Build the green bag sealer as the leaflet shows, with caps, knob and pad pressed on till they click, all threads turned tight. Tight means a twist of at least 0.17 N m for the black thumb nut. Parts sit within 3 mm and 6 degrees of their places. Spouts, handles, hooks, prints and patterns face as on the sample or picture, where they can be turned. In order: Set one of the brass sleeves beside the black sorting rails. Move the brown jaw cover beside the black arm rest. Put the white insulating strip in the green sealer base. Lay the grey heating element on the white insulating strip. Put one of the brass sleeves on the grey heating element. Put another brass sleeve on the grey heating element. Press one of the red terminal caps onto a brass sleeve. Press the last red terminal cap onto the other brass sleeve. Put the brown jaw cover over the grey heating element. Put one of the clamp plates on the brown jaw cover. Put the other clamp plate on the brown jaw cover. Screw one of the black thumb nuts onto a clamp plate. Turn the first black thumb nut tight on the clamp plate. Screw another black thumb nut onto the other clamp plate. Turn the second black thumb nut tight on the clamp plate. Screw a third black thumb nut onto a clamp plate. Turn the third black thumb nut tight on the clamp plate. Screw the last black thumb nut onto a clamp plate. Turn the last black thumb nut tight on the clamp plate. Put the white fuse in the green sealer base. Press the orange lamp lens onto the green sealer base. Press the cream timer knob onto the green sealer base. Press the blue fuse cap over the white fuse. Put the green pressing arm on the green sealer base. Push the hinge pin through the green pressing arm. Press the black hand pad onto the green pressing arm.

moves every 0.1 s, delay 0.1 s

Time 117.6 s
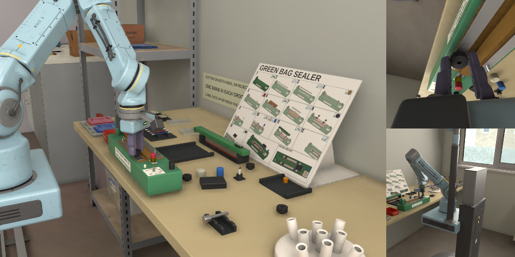C516 R461587488500600500546500589023e416483533

hold
hold
R502501500500486500500
R504501498500463500500
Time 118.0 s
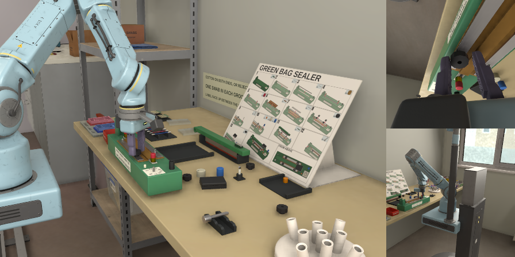C516 R461587488500600500545500589029e416484533

R506500497501447500500
R506500499501443500500
R506500501500443500500
R506500503500443500500
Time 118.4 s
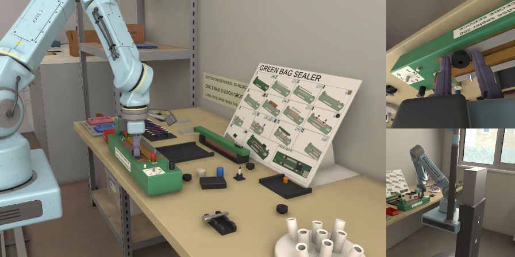C516 R463587488501600500469500595029e420476522

R506500504500443500500
R505500505500443500500
R503500506500444500500
R501499507500444500500
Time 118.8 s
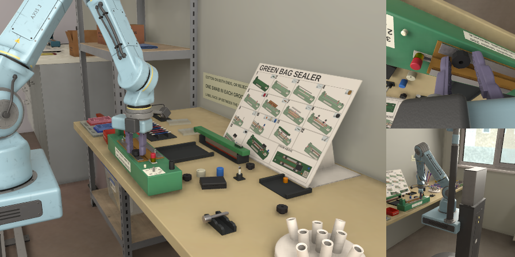C516 R466587490501600500407501538029e422470511

R500499507500444500500
R499500507500444500500
R498500506500444500500
R496500506500444500500
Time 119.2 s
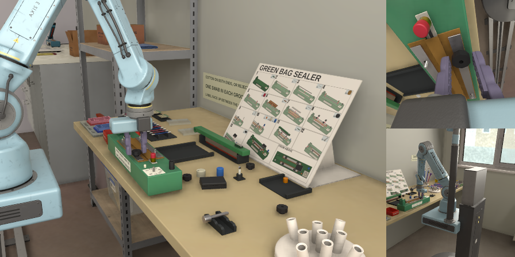C516 R466587492501600500411501454029e424466501

R495500505500444500500
R494500503500444500500
R493500501499444500500
R492500500499444500500
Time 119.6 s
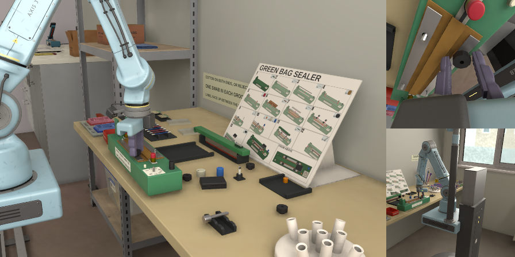C516 R463587494501600500478500403029e425464493

R493500500500444500500
R494500498500444500500
R494500496500444500500
R495500495500443501500
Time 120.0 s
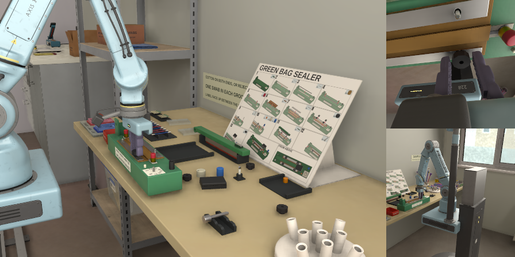C516 R460587494501600500560499420029e426462486

R497500494500444500500
R498500494500445500500
R498500493500444500500
R500500493500443500500
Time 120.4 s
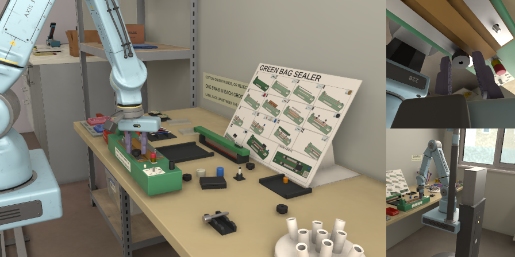C516 R459587491500600499600500493029e428462478

R502500493500444500500
R503500494500444500500
R504501495500444500500
R506501496500444500500
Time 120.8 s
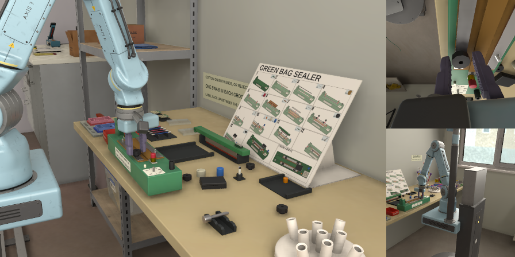C516 R460587489501600499577500564029e431462469

R507500497500445501500
R507500498500444501500
R506500500500452500500e507504486
R503500502500467500500e504503493
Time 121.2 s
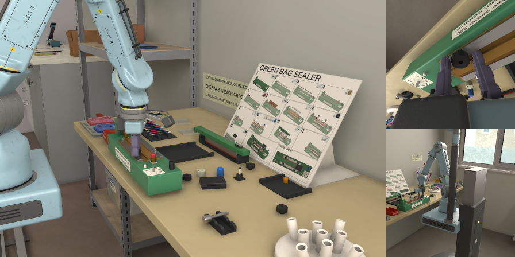C516 R463587487500600499492501600029e435465460

R501500503500481500471
hold
hold
hold
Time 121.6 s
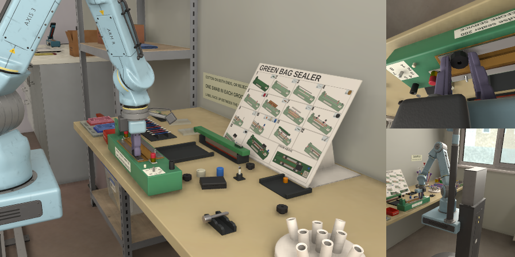C516 R463587488501600499467501595024e436465458

hold
hold
R499500500500513500500
R497500500500535500500
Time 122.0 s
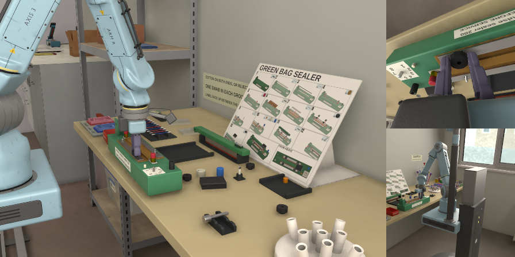C516 R463587488500600499470501595023e436465458

R496500501500551500500
R495501502500555500500
R495501503500555500500
R496500503500555500500
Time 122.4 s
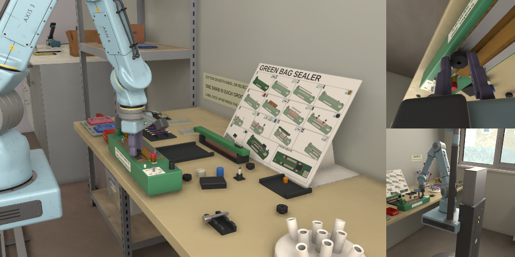C516 R461587488500600499543501590023e433464464

R497500504500555500500
R497500505500555500500
R498500505500555500500
R499500506500556500500
